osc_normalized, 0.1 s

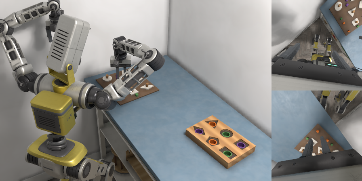R 355 -163 186, 0 0 -100, -37 93 0, 26. L 281 160 378, 0 0 -100, 0 -100 0, 110. Base. Camera -1077 -863 1214, 75 32 -58, 39 -92 -1

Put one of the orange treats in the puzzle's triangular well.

[0.026, 0.009, -0.133, 0.009, -0.006, 0.074, 0.53, 0.000, 0.000, 0.000, 0.000, 0.000, 0.000, -1.00, 0.000, 0.000, 0.000]
